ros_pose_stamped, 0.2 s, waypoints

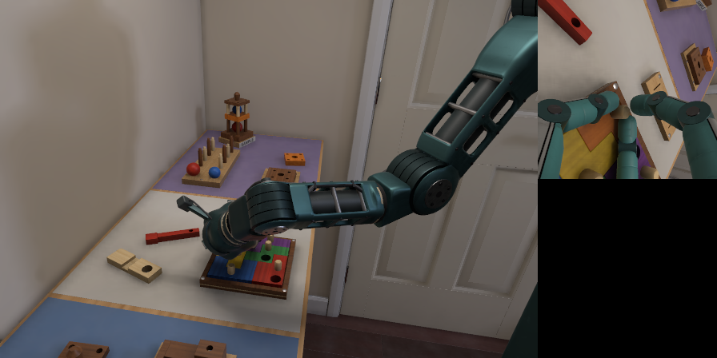R 358 408 41, 73 -41 -55, -19 -89 41, 14, tips 0 -18 152, 11 6 150, -13 8 151. Base. Camera -198 695 477, 74 -49 -45, -54 -84 4
pose: {position: {x: 0.3576, y: 0.4082, z: 0.0412}, orientation: {x: 0.882, y: -0.001, z: 0.412, w: 0.231}}
gripper: {position: 0.0138}
thumb: {thumb_x: 0.0000, thumb_y: -0.0181, thumb_z: 0.1523}
index: {index_x: 0.0106, index_y: 0.0061, index_z: 0.1497}
middle: {middle_x: -0.0132, middle_y: 0.0076, middle_z: 0.1513}
base: {forward: 0.0000, left: 0.0000, turn_left: 0.000}

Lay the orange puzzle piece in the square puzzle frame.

pose: {position: {x: 0.3573, y: 0.4084, z: 0.0402}, orientation: {x: 0.882, y: -0.001, z: 0.411, w: 0.231}}
gripper: {position: 0.0219}
thumb: {thumb_x: 0.0000, thumb_y: -0.0218, thumb_z: 0.1522}
index: {index_x: 0.0125, index_y: 0.0072, index_z: 0.1497}
middle: {middle_x: -0.0177, middle_y: 0.0103, middle_z: 0.1517}
